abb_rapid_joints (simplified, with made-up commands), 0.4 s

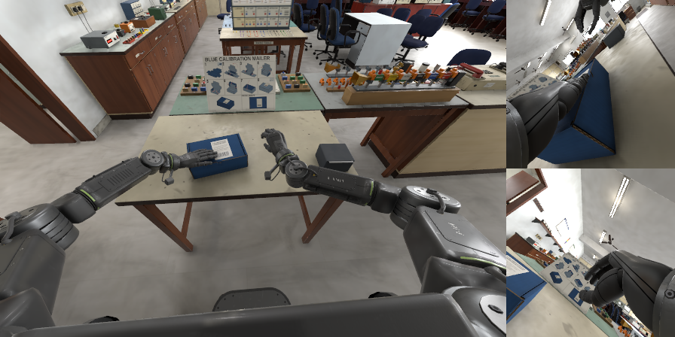R joints 53 42 -79 102 -43 -42 105, 625 -85 161, 78 26 -57, 54 18 82, 18, tips 12 24 104, 17 54 105, 4 55 106, -11 55 102, -23 57 92. L joints 55 45 -73 72 122 -33 -67, 605 180 35, 19 -28 -94, -50 80 -34, 25, tips 46 -88 62, 23 -121 80, 4 -129 85, -15 -122 81, -34 -103 71. Torso joints 775. Base. Head -4 50. Camera 131 -5 591, 64 -4 -77, -7 -100 0
T_ROB_R: MoveAbsJ [53.0,41.9,-79.2,102.0,-42.5,-42.5,105.2], v10, fine, tool0;
T_ROB_R: g_MoveTo 18.5;
T_ROB_R: Set_thumb [12.4,23.5,104.4];
T_ROB_R: Set_index [17.3,54.4,105.0];
T_ROB_R: Set_middle [3.8,54.8,105.5];
T_ROB_R: Set_ring [-11.0,55.2,102.3];
T_ROB_R: Set_little [-23.1,56.9,92.0];
T_ROB_L: MoveAbsJ [55.2,45.3,-73.0,71.9,122.0,-33.4,-67.1], v10, fine, tool0;
T_ROB_L: g_MoveTo 25.1;
T_ROB_L: Set_thumb [46.2,-87.7,62.2];
T_ROB_L: Set_index [22.8,-121.3,80.5];
T_ROB_L: Set_middle [3.8,-129.4,84.9];
T_ROB_L: Set_ring [-15.1,-122.4,81.0];
T_ROB_L: Set_little [-33.7,-103.1,71.4];
Set_torso [775.3];
Set_base [0.0,0.0,0.0];
Set_head [-4.0,50.0];

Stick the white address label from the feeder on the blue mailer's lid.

T_ROB_R: MoveAbsJ [53.0,42.0,-79.2,102.1,-42.5,-42.5,105.2], v10, fine, tool0;
T_ROB_R: g_MoveTo 67.8;
T_ROB_R: Set_thumb [12.4,-3.8,104.5];
T_ROB_R: Set_index [17.3,82.0,105.2];
T_ROB_R: Set_middle [3.8,82.3,105.7];
T_ROB_R: Set_ring [-9.8,79.0,102.3];
T_ROB_R: Set_little [-22.4,80.2,89.3];
T_ROB_L: MoveAbsJ [55.5,58.6,-69.0,81.5,124.1,-39.7,-66.0], v200, fine, tool0;
T_ROB_L: g_MoveTo 23.4;
T_ROB_L: Set_thumb [45.8,-87.7,62.3];
T_ROB_L: Set_index [22.8,-120.6,81.3];
T_ROB_L: Set_middle [4.7,-128.0,86.9];
T_ROB_L: Set_ring [-15.1,-121.3,82.3];
T_ROB_L: Set_little [-33.9,-102.9,71.5];
Set_base [0.1,0.0,0.0];
